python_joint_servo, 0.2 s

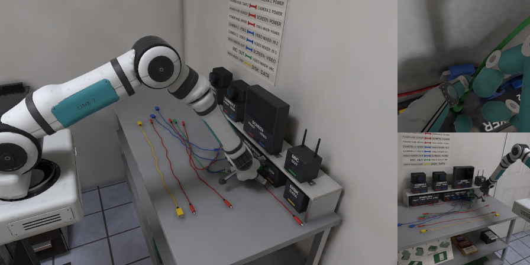R joints 1 61 88 91 25 -125, 752 90 20, 48 40 -78, 60 50 63, 22, tips 0 4 145, 26 -9 108, 16 22 108, -16 21 109, -25 -8 109. Torso joints 790. Base. Camera 230 -630 755, 33 78 -53, 92 -39 0
arm.servo_j([0.023, 1.069, 1.532, 1.586, 0.429, -2.187])
arm.gripper.move(0.022)
arm.move_thumb(0.000, 0.004, 0.145)
arm.move_index(0.026, -0.009, 0.108)
arm.move_middle(0.016, 0.022, 0.108)
arm.move_ring(-0.016, 0.021, 0.109)
arm.move_little(-0.025, -0.008, 0.109)
torso.move(0.790)
base.move(0.000, 0.000, 0.000)

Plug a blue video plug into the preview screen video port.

arm.servo_j([0.036, 1.069, 1.534, 1.577, 0.434, -2.190])
arm.gripper.move(0.021)
arm.move_thumb(0.000, -0.001, 0.148)
arm.move_index(0.026, -0.008, 0.109)
arm.move_middle(0.016, 0.021, 0.109)
arm.move_ring(-0.016, 0.022, 0.108)
arm.move_little(-0.025, -0.009, 0.109)
